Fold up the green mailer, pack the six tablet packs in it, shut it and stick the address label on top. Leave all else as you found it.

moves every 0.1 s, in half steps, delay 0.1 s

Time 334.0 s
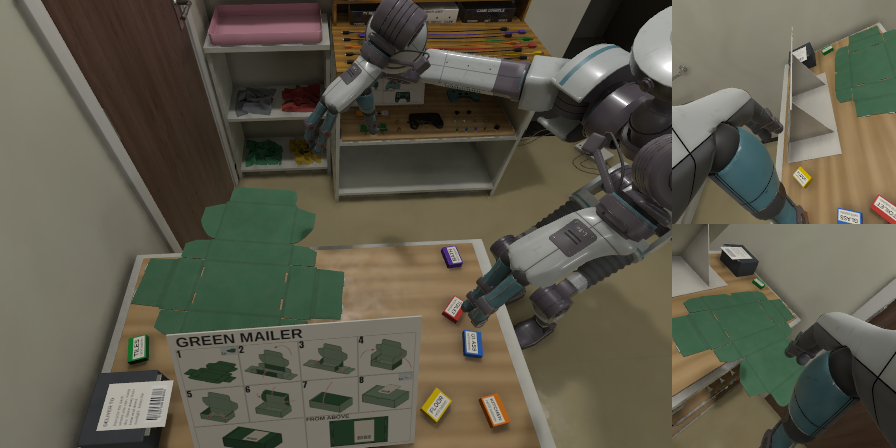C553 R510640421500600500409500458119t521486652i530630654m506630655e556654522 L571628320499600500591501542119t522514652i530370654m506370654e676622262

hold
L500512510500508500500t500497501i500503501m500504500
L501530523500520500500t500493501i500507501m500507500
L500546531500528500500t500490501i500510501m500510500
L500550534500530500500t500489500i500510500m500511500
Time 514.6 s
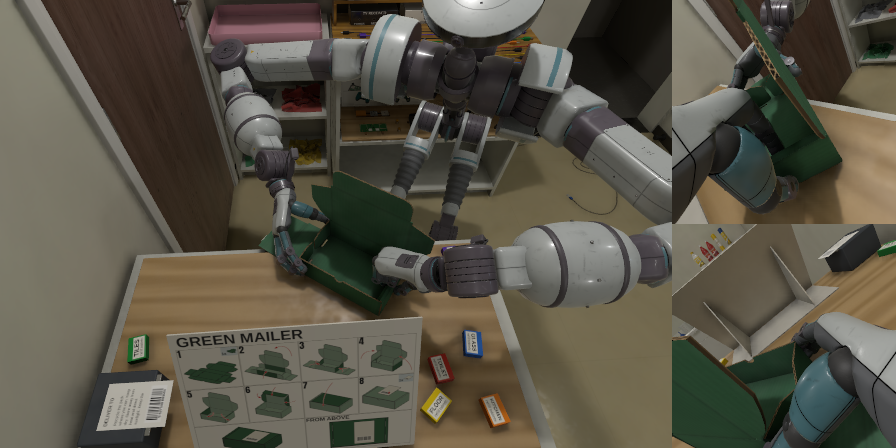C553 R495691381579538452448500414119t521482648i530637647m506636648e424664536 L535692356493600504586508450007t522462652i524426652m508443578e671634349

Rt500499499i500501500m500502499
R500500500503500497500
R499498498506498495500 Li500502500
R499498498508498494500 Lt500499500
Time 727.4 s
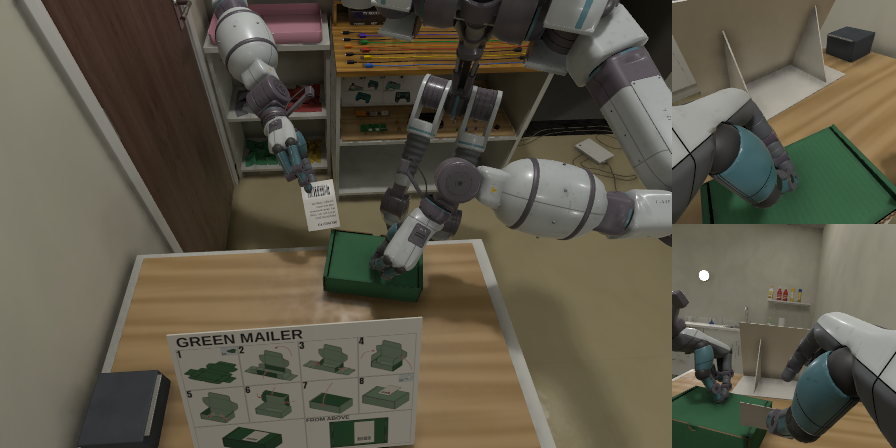C553 R489657401546567442486441420024t521526653i522588654m509554593e428602553 L527680362459590514531499595000t524457652i526443651m509445579e672636362

Lt500476489i505515491
Lt500477489
Li505514492
Rt500499500 Lt500478490
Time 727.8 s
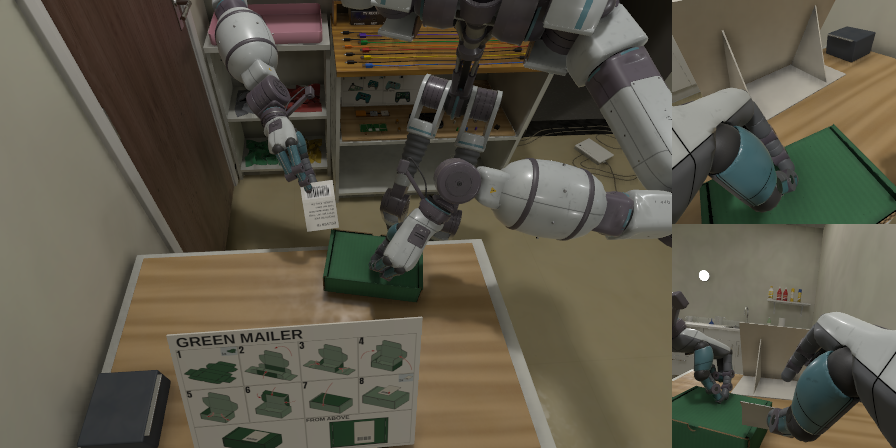C553 R489657401546567442486441420024t521527653i522588654m509554593e428602553 L526681362459590514530499595000t524457650i526443651m509445579e672636362

Lt499483493i504508496m500499497
Rt501499500 Lt498490497i502501500
Rt501499500
Lt499480492i499513493m500500501
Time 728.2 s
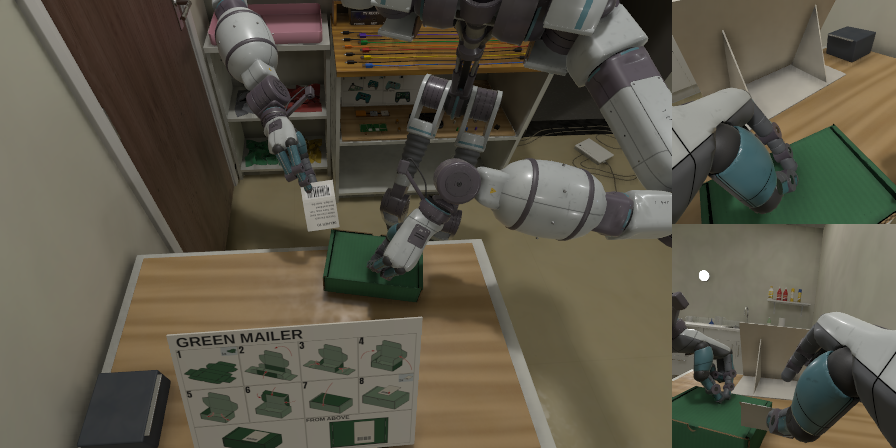C553 R489657401546567442486441420025t521526653i522588654m509554593e428602553 L527681362459590514530499595000t525457650i529441652m509444576e672636362

Lt499478490i502516491
Li504515492m500500502
hold
Lt499484494i504508496m500499498
Lt498491498i503502500m500499497
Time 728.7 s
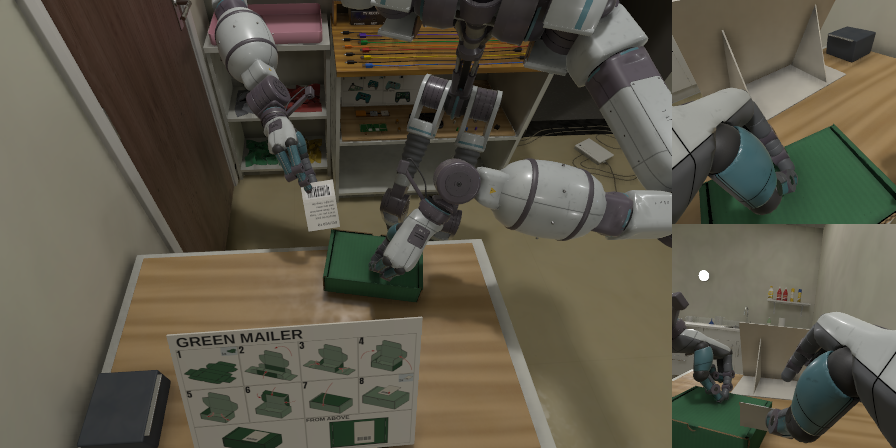C553 R489657401546567442486441420025t522525653i522588654m509554593e428602553 L526681362459590514530499595000t525457649i526442651m509444578e672636362

hold
Lt499480492i499513493m500501501
Lt499478491i501516491m500501503
hold
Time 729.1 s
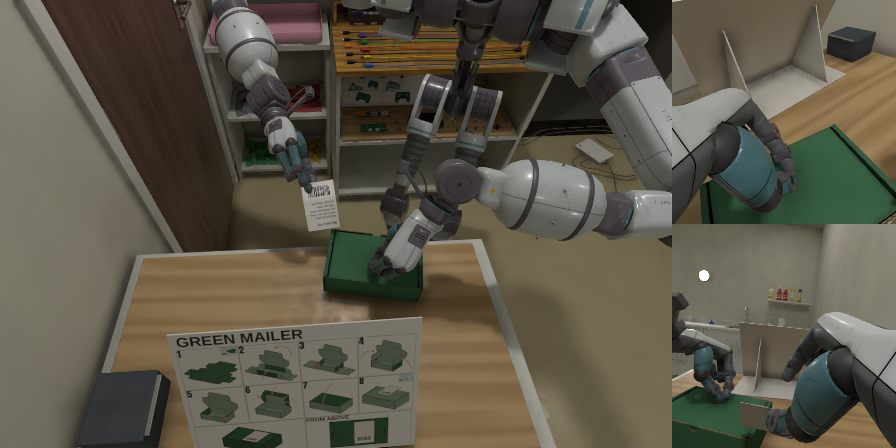C553 R489657401546567442486441420025t522525653i522588654m509554593e428602553 L526681362459590514530499595000t525456649i526442651m509443576e672636362

L501500494t500477491i505516492
L502474493t500476492i505517492e501480492
R505498493498502501500 L506456492t501476492i505519492e505470491
R517488486498504501500 L516452494t502476492i505521491e515468496
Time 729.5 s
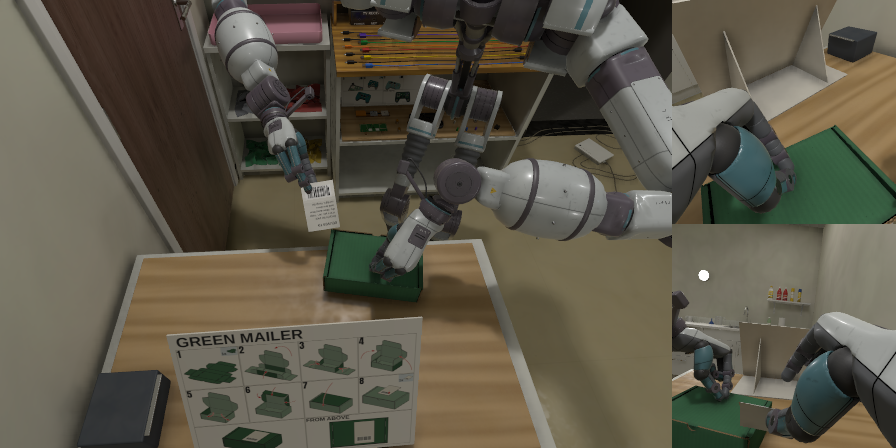C553 R489658400546567442486441420025t522525653i522588654m509554593e428602553 L527678361459590513530500595000t523454649i526440652m509444578e672633360

R528482480498506504500 L523464497t502476491i505522489
R531482477498506504500 L527472496t502475491i505522489
R520492483498504504500 L520484496t502474491i505523489
R509496492t500500499
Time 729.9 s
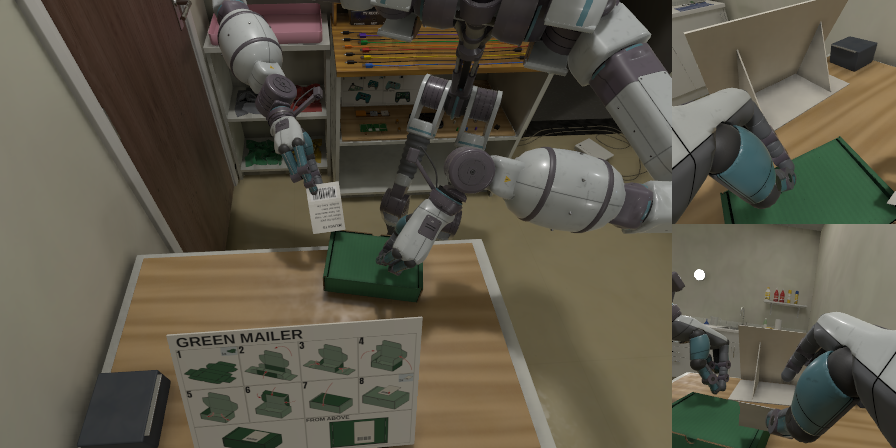C553 R494654397543567440484440422025t522525653i522588654m509554593e427605548 L531671360459591513530500595000t522454651i526440653m509444578e677629361

Lt502478491i505520490m500500499
Rt499500500 Lt501486494i503513494m500499497
Lt500493497i502506498
Lt499501499i501498500m500499497
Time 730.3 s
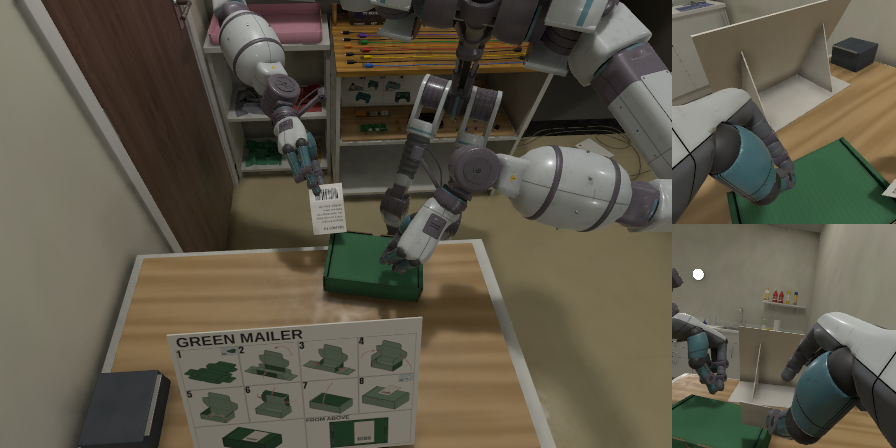C553 R494654396542567439484439422025t521525653i522588654m509554593e427605548 L532670360459591513530500595000t522453651i527439654m509443576e677629361

Lt499503500i499496501m500501501
R511500491498502501500 L504496499t499503500i499496501m500502505
R530498473498506504500 L515490496t500498500i500501500m500502508
R548496458498512507500 L525484492t501486495i502515494
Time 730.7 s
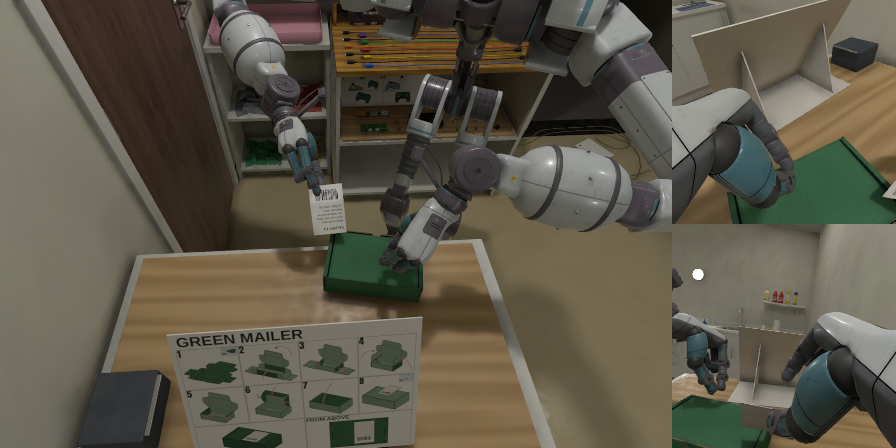C553 R496654395541567438484439423025t521525653i522588654m509554593e426607545 L532670360459591513530500595000t521456651i526435655m509444578e678629361

R557498450499514508500t501500500 L531482490t503475491i505526488
R559502452498514510500 L528486493i504522489m500500498
R559504452496512508500 Lt502486495i503514494m500500496
R557508453496512508500e497550396 Lt502494497i503506497
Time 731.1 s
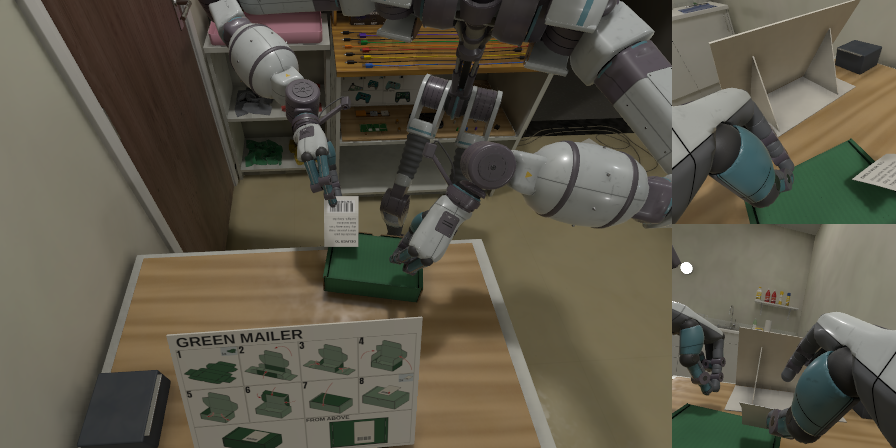C553 R506654385532568434481437425025t521525653i522588654m509554593e424617528 L538667358459591513530500595000t520452650i526439653m509445581e684627363

R557508450496512508500e501550391 L497500500t501502500i500499500m500499497
R556508449496512508500e508550390 Lt499507501i494494502m500499498
R557510450497510505500e514552395 Li497495502m500500501
R549516459498506504500e515544415 Lt501500500i500501500m500501505
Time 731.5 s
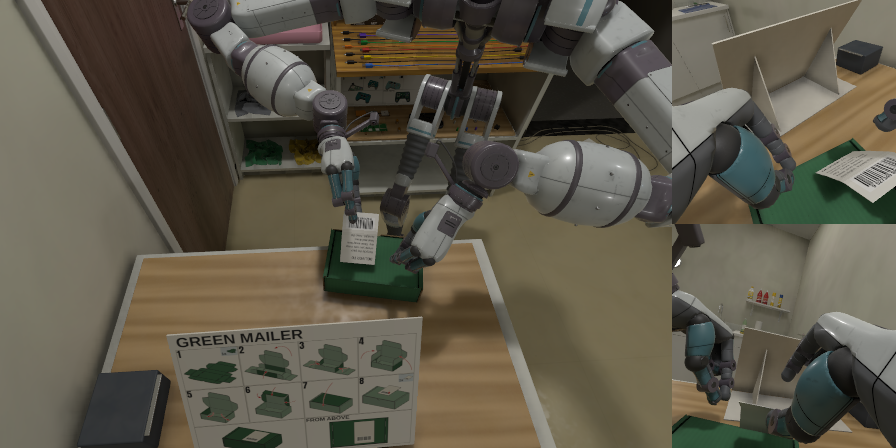C553 R517655375524568431478434428025t522525653i522588654m509554593e425626506 L537667358460591513530500595000t520455650i527436655m509444577e683626363

R533530478e515538449 Lt502486496i502515494m500501506
R517536496e510530481 Lt504475491i504526487m500500503
R509532514e507520505 Lt503478492i503522489m500499498
R504526520e501512514 Lt502487495i502513494m500500496
